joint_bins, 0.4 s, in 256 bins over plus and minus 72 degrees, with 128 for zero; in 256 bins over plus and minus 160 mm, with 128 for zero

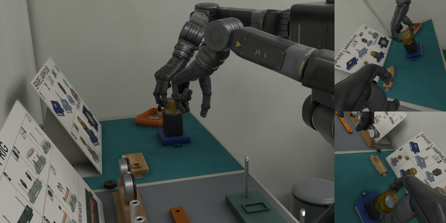R joints 100 46 -101 114 -114 56 -130, 483 -114 130, 0 0 -100, 89 46 0, 49, tips 15 15 125, 24 78 126, 6 79 125, -10 43 56, -22 42 51. L joints 80 50 -67 105 87 -68 -2, 483 146 174, 0 0 -100, -58 82 0, 43, tips 15 -17 124, 23 -76 125, 6 -76 125, -10 -40 66, -22 -40 60. Torso joints 302. Base. Camera 746 1104 471, -19 -94 -29, -98 21 -4

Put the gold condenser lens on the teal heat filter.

125 128 127 128 123 126 131 91 128 128 128 128 128 128 128 128 128 128 128 128 128 128 128 128 128 128 128 128 128 128 114 128 128 128 128 128 128 128 128 128 128 128 128 128 128 128 128 128 128 128
